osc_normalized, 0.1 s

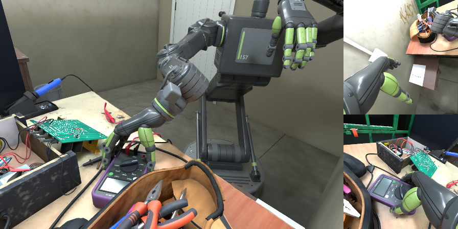R 684 -440 35, 39 -5 -92, -16 -99 -1, 81, tips 16 -1 125, 21 94 126, 4 95 125, -13 95 121, -28 96 106. L 484 -90 249, 0 0 -100, -100 0 0, 96, tips 15 12 123, 21 -106 124, 4 -106 125, -13 -107 122, -28 -104 102. Camera 1031 -364 358, -88 2 -47, -1 100 7

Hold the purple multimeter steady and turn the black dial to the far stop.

[-0.042, 0.027, 0.004, -0.001, 0.001, -0.011, -0.37, 0.000, 0.000, 0.000, 0.000, 0.000, 0.000, 0.000, 0.000, 0.000, 0.000, 0.000, 0.000, 0.000, 0.000, 0.000, 0.000, 0.000, 0.000, 0.000, 0.000, 0.000, -1.00, 0.000, 0.000, 0.000, 0.000, 0.000, 0.000, 0.000, 0.000, 0.000, 0.000, 0.000, 0.000, 0.000, 0.000, 0.000]
